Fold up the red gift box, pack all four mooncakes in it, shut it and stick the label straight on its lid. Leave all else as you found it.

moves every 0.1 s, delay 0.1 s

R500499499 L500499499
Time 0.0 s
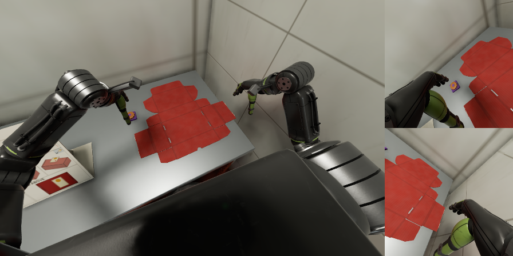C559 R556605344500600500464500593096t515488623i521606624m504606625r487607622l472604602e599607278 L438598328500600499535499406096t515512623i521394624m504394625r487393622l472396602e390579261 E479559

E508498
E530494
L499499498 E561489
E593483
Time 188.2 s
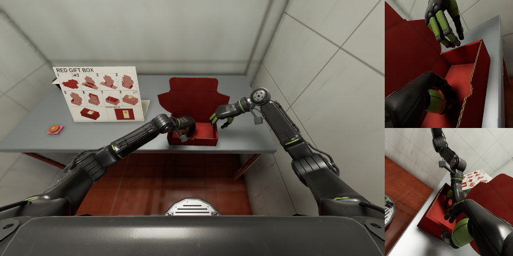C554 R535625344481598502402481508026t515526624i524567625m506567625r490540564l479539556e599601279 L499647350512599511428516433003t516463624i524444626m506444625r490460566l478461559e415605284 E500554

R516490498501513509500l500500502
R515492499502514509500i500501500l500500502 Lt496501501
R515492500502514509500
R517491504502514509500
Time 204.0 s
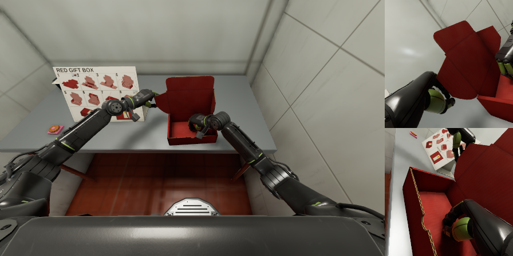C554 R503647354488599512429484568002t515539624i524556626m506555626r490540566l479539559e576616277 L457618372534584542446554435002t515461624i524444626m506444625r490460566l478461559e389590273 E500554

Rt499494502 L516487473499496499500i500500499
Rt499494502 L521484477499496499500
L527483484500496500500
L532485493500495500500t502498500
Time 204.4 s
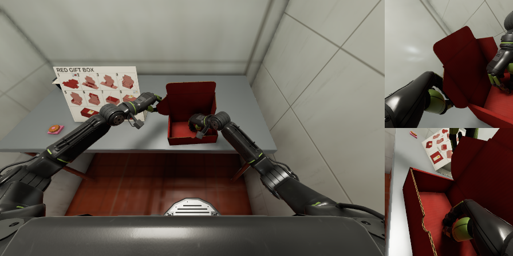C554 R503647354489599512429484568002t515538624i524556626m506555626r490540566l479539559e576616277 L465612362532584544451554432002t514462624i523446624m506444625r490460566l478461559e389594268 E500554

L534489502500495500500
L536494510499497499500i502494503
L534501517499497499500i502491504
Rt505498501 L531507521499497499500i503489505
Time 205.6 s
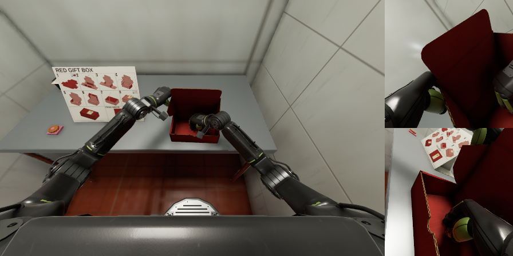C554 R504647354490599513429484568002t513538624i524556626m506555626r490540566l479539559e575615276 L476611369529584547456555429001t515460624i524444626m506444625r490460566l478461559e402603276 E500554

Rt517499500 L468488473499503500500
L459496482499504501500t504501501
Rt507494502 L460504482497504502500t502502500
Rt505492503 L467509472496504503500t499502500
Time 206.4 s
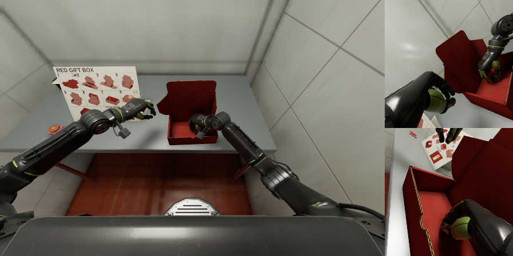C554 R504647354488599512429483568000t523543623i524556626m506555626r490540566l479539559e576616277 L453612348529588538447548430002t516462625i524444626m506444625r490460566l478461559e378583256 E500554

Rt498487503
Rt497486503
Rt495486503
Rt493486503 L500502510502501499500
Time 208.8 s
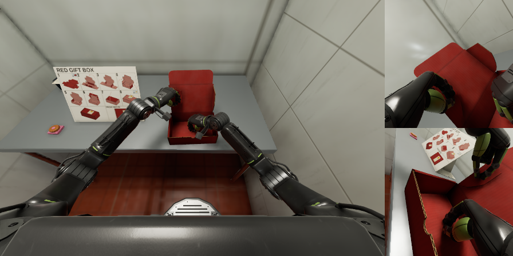C554 R502647354487598512429483568000t516540624i524556626m506555626r490540566l479539559e575616277 L480612370529584546455554429002t515462625i524445625m507443626r490460566l478461559e407605277 E500554

Rt488481502 L472486473500503500500
L466492478499504500500
L461498485498504501500m500501499
L463503482497504502500m500502499
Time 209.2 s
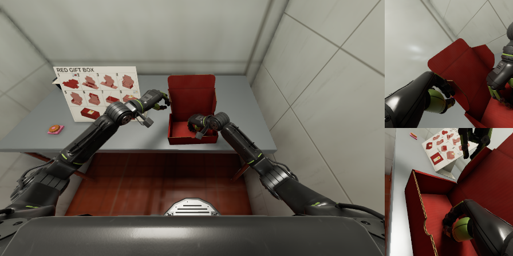C554 R502647354487598512429483568001t515540623i524556626m506555626r490540566l479539559e575616277 L465608360531584544452554431003t515462625i524445625m507442627r490460566l478461559e391597268 E500554

Rt489481503 L471505471496504503500m500502499
L480506467496504503500
L487505473496503502500
L493504484497502502500
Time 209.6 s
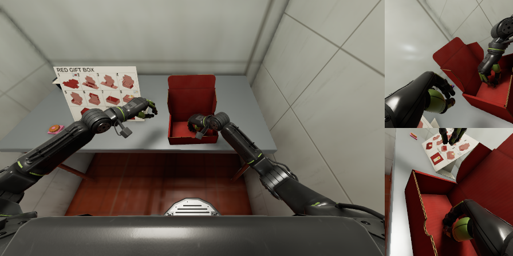C554 R502647354487598512429483568001t515540624i524556626m506555626r490540566l479539559e576616277 L455611347530588538446548431002t515462625i524445625m507444626r490460566l478461559e379585256 E500554

L498502495
Rt490481502
hold
hold
hold
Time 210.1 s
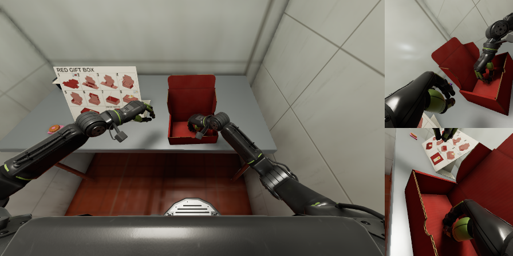C554 R502647354487598512429483568001t515540623i524556626m506555626r490540566l479539559e576616277 L454611345529588537445547431002t515462625i524445625m507444626r490460566l478461559e378583255 E500554

hold
hold
Rt490480503
L502501502
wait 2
R508495498 L501500502
R509474495500501499500
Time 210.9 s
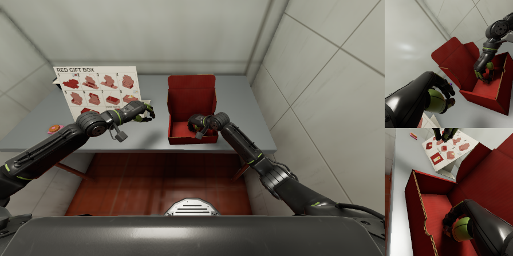C554 R503647353488599511429483568001t514539624i524556626m506555626r490540566l479539559e576616277 L454611345529588537445547431002t515462625i524445625m507444626r490460566l478461559e378584255 E500554

R506455492502502503500t497491501
R508449487503503503500t506511499 L500497498500500500500
R516453484504503503500t509516498 L498493496499499501500
R525459484504502504500t507513498e520498491 L497489495498498501500
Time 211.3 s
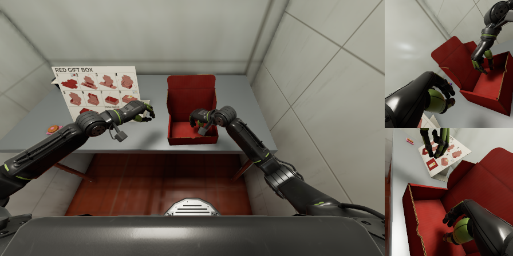C554 R506629348486598515432480570012t510528626i524556626m506555626r490540566l479539559e582614275 L454611344529589536445546430002t515462625i524445625m507444626r490460566l478461559e377583253 E500554

R533465485504502504500 L496486496497498502500
R536469485504502504500 L495485497497498502500
R530475488503501503500t501501500 L496487497498498502500
R521483491502501502500 L497490497498499502500
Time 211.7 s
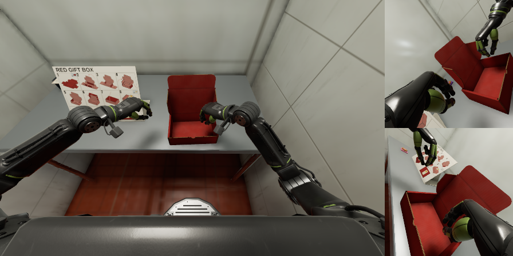C554 R520614343481596522436471571003t514537624i524556626m506555626r490540566l479539559e593612269 L451605343525591534446542427002t515462625i524445625m507444626r490460566l478461559e375579254 E500554

R511491495 L498494498
R504497498
hold
hold
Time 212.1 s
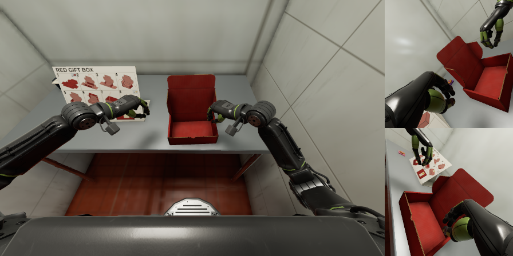C554 R524611341480595523436470571002t515538625i524556626m506555626r490540566l479539559e595611268 L450604343524592532446540426002t515462625i524445625m507444626r490460566l478461559e375578254 E500554

hold
R501499499
L501498498
R501498498 L501498497
L501498497
R501499499
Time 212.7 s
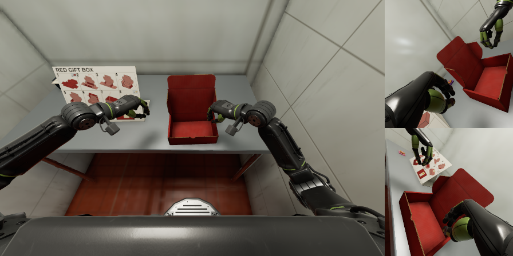C554 R524610341480595523436470571002t515538625i524556626m506555626r490540566l479539559e595611268 L450604342524592532446540426002t515462625i524445625m507444626r490460566l478461559e375578254 E500554

hold
hold
R515485498502506501500 L498491506501492500500
R530471497503512501500 L495482514501485500500
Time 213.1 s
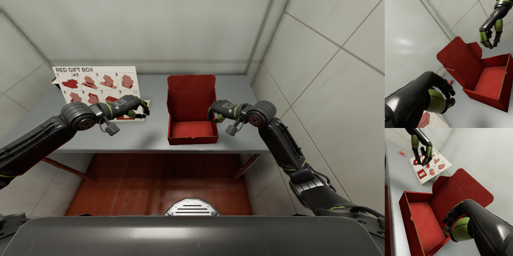C554 R526608341480595525439468573002t515538625i524556626m506555626r490540566l479539559e597611267 L450602343522591534450541424002t515462625i524445625m507444626r490460566l478461559e375579254 E500554

R535467497502515501500 L495478516502483500500
R534467497502515501500 L495479516502483500500
R534466497502515501500 L494479517502483500500
R533467498502515501500 L493479517502483500500
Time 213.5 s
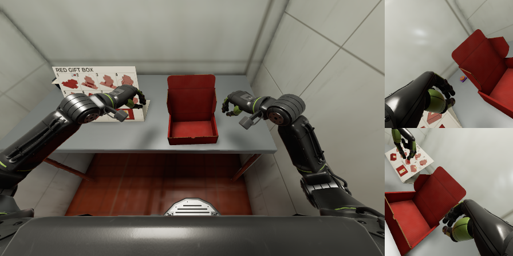C554 R541593340485594532458465584002t515538625i524556626m506555626r490540566l479539559e603606267 L447593352513590541471543414002t515462625i524445625m507444626r490460566l478461559e380585262 E500554

R533467498503514501500 L494479516501483500500
R534466497503514500500 L494479516501483501500
R534466497502515500500 L495479516502483501500
R533467497502515501500 L495480516502483500500
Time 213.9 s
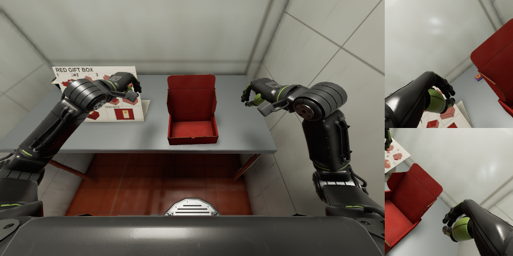C554 R556579340492592538478461589002t515538625i524556626m506555626r490540566l479539559e608600270 L443584360502589545494545411002t515462625i524445625m507444626r490460566l478461559e388588273 E500554

R532468498502515501500 L494480516502483500500
R531468498502514501500e506483511 L494479517501483501500
R525474498502511500500 L494479517501483501500
R517483498501508500500 L494479517502483500500
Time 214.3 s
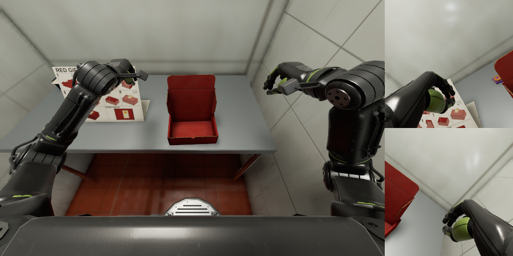C554 R570566339498591542497458591002t515538625i524556626m506555626r490540566l479539559e611593273 L440576368490589545517546413002t515462625i524445625m507444626r490460566l478461559e398586286 E500554

R508491498 L494480516502483500500
L494479516502483501500
L494479517502483501500e521482524
L494480516501484500500
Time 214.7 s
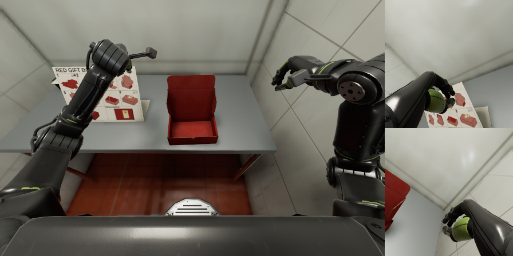C554 R572564339500591542500458591002t515538625i524556626m506555626r490540566l479539559e612591274 L437567376478587543539549422002t515462625i524445625m507444626r490460566l478461559e407580297 E500554

L494484512501487500500
L496489508501491500500
L497493504501495500500
L499497500
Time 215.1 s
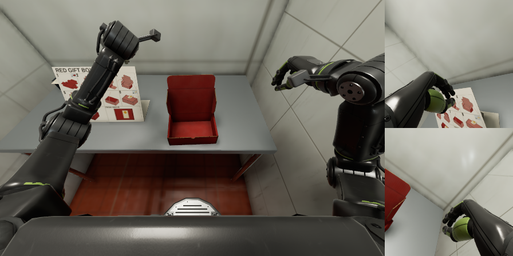C554 R572564339500591542500458591002t515538625i524556626m506555626r490540566l479539559e611591274 L435562380472587540550549429002t515462625i524445625m507444626r490460566l478461559e413575302 E500554

hold
hold
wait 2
R499499499 L498499499
R498499499
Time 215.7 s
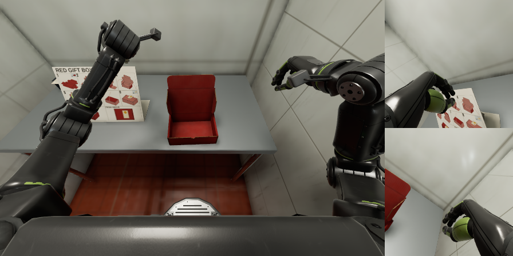C554 R572564339500591542500458591002t515538625i524556626m506555626r490540566l479539559e611591274 L434562380472587541550550429002t515462625i524445625m507444626r490460566l478461559e412576302 E500554

hold
hold
hold
B503501500
B511505500
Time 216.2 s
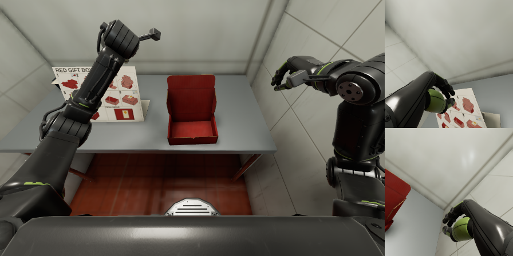C554 R571564339500591542500458591002t515538625i524556626m506555626r490540566l479539559e611591275 L434562380472587541550550429002t515462625i524445625m507444626r490460566l478461559e412576302 E500554

B522511500
B532516499
B541519499
B547522500
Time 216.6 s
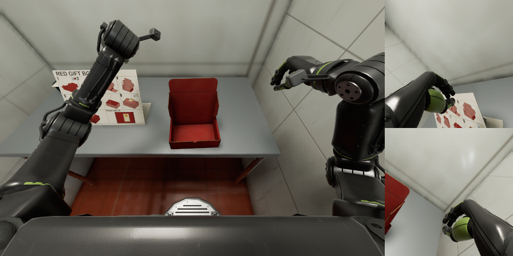C554 R571564340500591542500458591002t515538625i524556626m506555626r490540566l479539559e609591279 L434562381472587541550550429002t515462625i524445625m507444626r490460566l478461559e410576306 E500554

B549524500
B548523499
B545521499
B538518499
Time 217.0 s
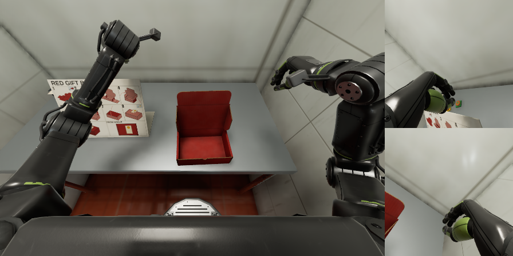C554 R571565339500591542500458591002t515538625i524556626m506555626r490540566l479539559e611591275 L434563380472587540550549429002t515462625i524445625m507444626r490460566l478461559e412576303 E500554

B530515500
B520510500
B509504500
hold
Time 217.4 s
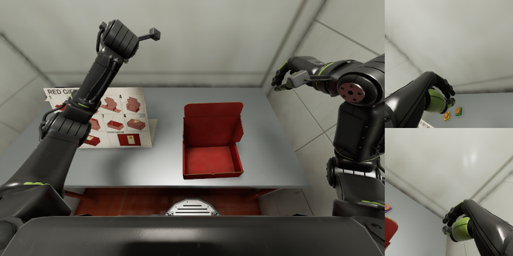C555 R572564338500591542500458591002t515538625i524556626m506555626r490540566l479539559e613591272 L434563379472587540550549429002t515462625i524445625m507444626r490460566l478461559e413575300 E500554

hold
hold
hold
hold
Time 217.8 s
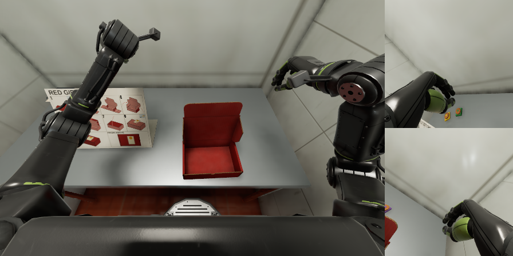C554 R571564339500591542500458591002t515538625i524556626m506555626r490540566l479539559e611591275 L434562380472587541550550429002t515462625i524445625m507444626r490460566l478461559e412576302 E500554

hold
hold
hold
hold
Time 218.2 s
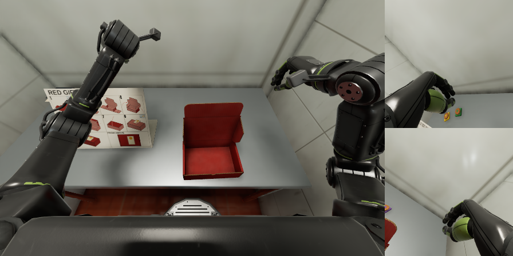C554 R571564339500591542500458591002t515538625i524556626m506555626r490540566l479539559e612591274 L434562380472587541550550429002t515462625i524445625m507444626r490460566l478461559e412576301 E500554

L508506500500507503500t500505500i500495501m500496500
L516513502499513507500t500517500i500485500m500484500
L519516503498515508500t500528500i501473500m500478500
L519516503499516508500t500535500i500471501m500468500
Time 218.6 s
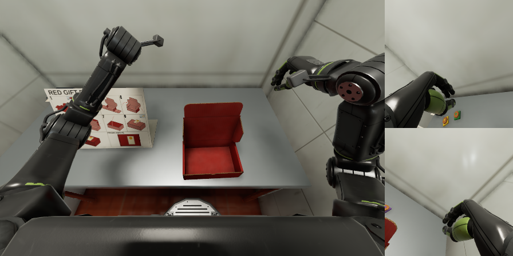C554 R571564339500591542500458591002t515538625i524556626m506555626r490540566l479539559e611591274 L439566381471585543537552423022t515472625i524435626m507434626r490460566l478461559e411578300 E500554

L519515502499516508500i499474500m500474500
L519515501499516508500
L519515502499516507500
L519515502499516507500
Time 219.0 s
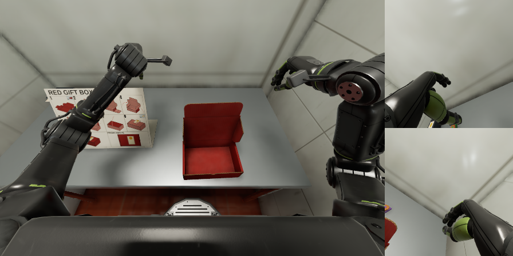C554 R571564339500591542500458591002t515538625i524556626m506555626r490540566l479539559e611591274 L448573382472583549510553416082t515502625i524405626m507404626r490460566l478461559e409582297 E500554

L519515502499516508500
L518515502499516508500
L518515503499516507500e495499497
L518515503499516507500
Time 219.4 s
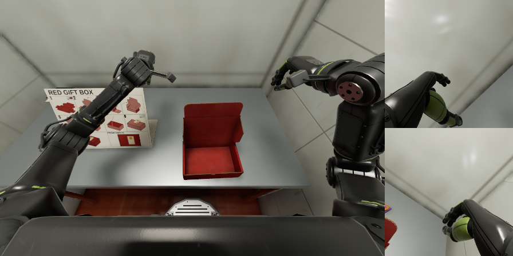C554 R571564339500591542500458591002t515538625i524556626m506555626r490540566l479539559e611591274 L457580384474580553483551416083t515503625i523404626m507404626r490460566l478461559e407583296 E500554

L518515502499515508500
L519516502499515508500
L519515502499516507500
L519514502498516507500
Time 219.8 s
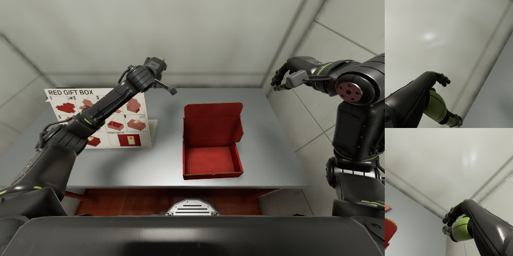C554 R571565339500591542500458591002t515538625i524556626m506555626r490540566l479539559e611591274 L465588386478579558458546422083t515503625i523404626m507404626r490460566l478461559e407583295 E500554

L518514503499516508500
L518514503499516508500
L518514502499516507500
L519515502499516507500
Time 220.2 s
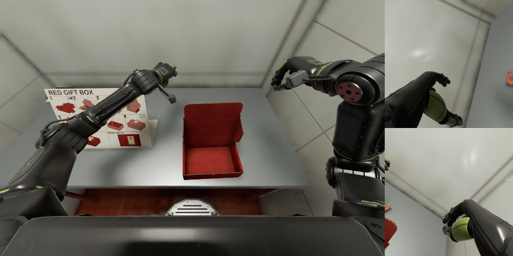C554 R571565339500591542500458591002t515538625i524556626m506555626r490540566l479539559e611591274 L474595387483578561435537434083t515503625i523404626m507404626r490460566l478461559e408581297 E500554

L519515502498516508500
L519514503498516508500
L518515503499516507500
L518515502499516507500
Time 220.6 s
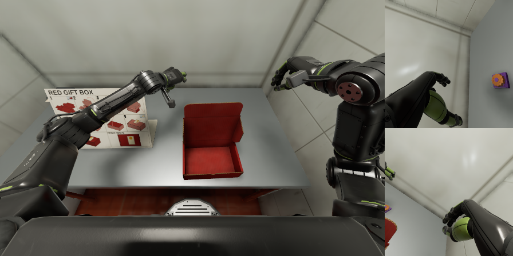C554 R571565339500591542500458591002t515538625i524556626m506555626r490540566l479539559e611591274 L483602389488577562417527451083t515503625i523404626m507404626r490460566l478461559e411577300 E500554

L518514502499515508500
L518514502499515508500
L519514502499516508500
L518514503499516508500
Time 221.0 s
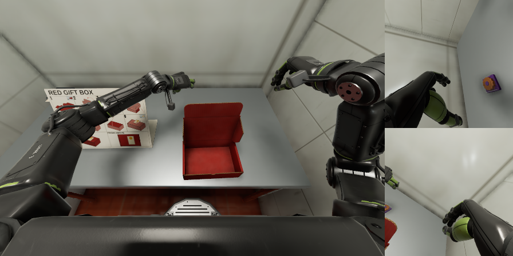C554 R571565339500591542500458591002t515538625i524556626m506555626r490540566l479539559e611591274 L491609391494577563405515472083t515503625i523404626m507404626r490460566l478461559e417573305 E500554

L518515503498516508500
L518516502498515507500
L515520501499513506500
L511525500500511505500
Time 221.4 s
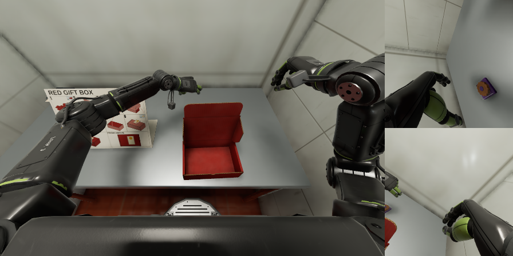C554 R571565339500591542500458591002t515538625i524556626m506555626r490540566l479539559e611591274 L500617392500579562400504495083t515503625i523404626m507404626r490460566l478461559e427572308 E500554

L506526500500506503500e517510501
L501523499500502501500
L499513499
hold
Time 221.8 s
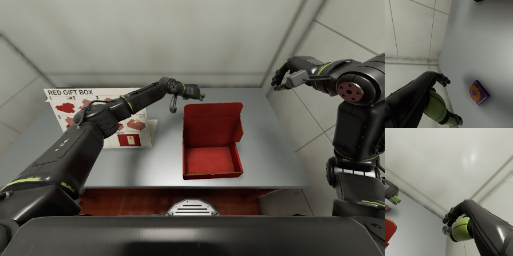C554 R571564339500591542500458591002t515538625i524556626m506555626r490540566l479539559e611591274 L502627393501579562400500503083t515503625i523404626m507404626r490460566l478461559e431576308 E500554

hold
L499499498
L499502498
L499517500
